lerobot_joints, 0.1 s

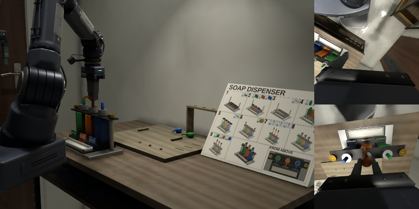R joints -49 38 -46 97 8 59 33, 461 -125 987, -1 0 -100, 48 88 0, 28. L joints -25 -8 -8 110 -20 84 20, 311 231 1123, 0 0 -100, 0 100 0, 110. Torso joints 519. Base. Camera -790 -903 1192, 92 37 -16, 37 -93 0
{"right_j1.pos": -48.6, "right_j2.pos": 37.8, "right_j3.pos": -46.1, "right_j4.pos": 96.8, "right_j5.pos": 7.8, "right_j6.pos": 58.7, "right_j7.pos": 33.0, "right_grip.pos": 25, "left_j1.pos": -24.7, "left_j2.pos": -8.0, "left_j3.pos": -8.4, "left_j4.pos": 109.9, "left_j5.pos": -20.5, "left_j6.pos": 84.3, "left_j7.pos": 19.6, "left_grip.pos": 100, "t1.pos": 519.3, "forward.pos": 0.0, "left.pos": 0.0, "turn_left.pos": 0.0}

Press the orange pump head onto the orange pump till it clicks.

{"right_j1.pos": -48.2, "right_j2.pos": 38.2, "right_j3.pos": -45.8, "right_j4.pos": 97.1, "right_j5.pos": 8.1, "right_j6.pos": 58.0, "right_j7.pos": 32.8, "right_grip.pos": 17, "left_j1.pos": -24.7, "left_j2.pos": -7.9, "left_j3.pos": -8.4, "left_j4.pos": 109.9, "left_j5.pos": -20.5, "left_j6.pos": 84.3, "left_j7.pos": 19.6, "left_grip.pos": 100, "t1.pos": 519.4, "forward.pos": -0.1, "left.pos": 0.1, "turn_left.pos": 0.0}
